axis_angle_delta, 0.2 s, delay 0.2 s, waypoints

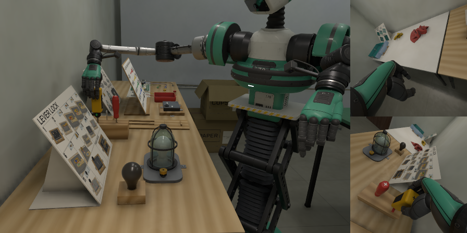R 386 -621 199, 0 0 -100, 72 70 0, 36, tips 15 21 124, 21 72 125, 4 72 125, -13 67 122, -27 68 109. L 460 258 240, 0 0 -100, -100 0 0, 15, tips 15 -26 125, 15 -68 126, 6 -43 74, -10 -40 66, -21 -39 59. Base. Camera 1096 363 488, -76 -58 -31, -62 79 4

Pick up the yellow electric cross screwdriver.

right position: -0.5 -0.3 8.1; rotation: -0.76 0.63 -0.16 0.5; gripper: 2.2; thumb: 0.2 2.9 -0.9; index: -0.1 -1.9 -0.5; middle: 0.1 -1.1 -0.3; ring: 0.0 -0.4 -0.1; little: 0.0 -0.2 0.0
left position: 0.0 0.0 0.1; gripper: 1.5; thumb: 0.1 0.1 0.0; index: 0.0 0.0 0.0; middle: 0.0 0.0 0.0; ring: 0.0 0.0 0.0; little: 0.0 -0.1 -0.1
base: 0.0 0.0 0.0
